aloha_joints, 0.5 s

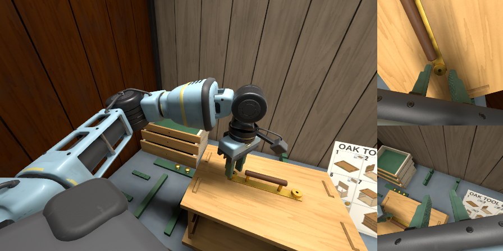R joints 117 12 -48 45 78 -89 -15, 662 -103 533, 46 51 -72, 75 -67 0, 34. L joints 109 34 -82 104 97 -99 -37, 441 132 266, 0 0 -100, -95 31 0, 33. Torso joints 492. Base. Head 37 31. Camera 119 54 599, 68 52 -51, 60 -80 0
[1.895, 0.585, -1.440, 1.822, 1.688, -1.722, -0.637, 0.30, 2.048, 0.215, -0.830, 0.790, 1.361, -1.551, -0.257, 0.31, 0.492, 0.000, 0.000, 0.000, 0.647, 0.540]

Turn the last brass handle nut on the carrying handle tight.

[1.928, 0.591, -1.489, 1.818, 1.716, -1.685, 0.505, 0.30, 2.045, 0.215, -0.830, 0.787, 1.361, -1.549, -0.259, 0.31, 0.493, 0.000, 0.000, 0.000, 0.645, 0.539]
